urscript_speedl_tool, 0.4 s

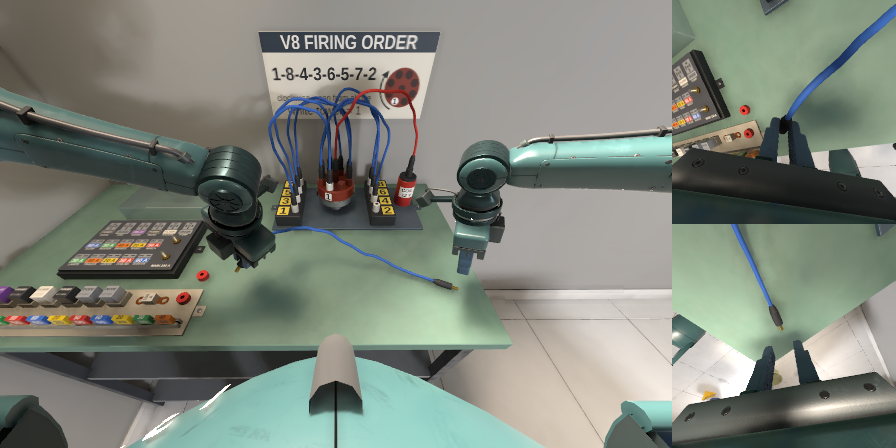R 259 364 279, 22 97 -7, 45 -4 89, 27. L -176 340 269, -26 95 19, 78 32 -53, 14. Base. Head 0 43. Camera 460, 0 68 73, 100 0 0

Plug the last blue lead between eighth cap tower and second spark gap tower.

speedl(in_tool([0.037, -0.007, 0.044, -0.02, -0.61, -0.14]), a=5) # right
rq_move(192) # right
speedl(in_tool([0.000, 0.000, 0.000, 0.00, 0.00, 0.00]), a=5) # left
rq_move(255) # left
set_base([0.000, 0.000, 0.000])
set_head([0.00, 0.00])
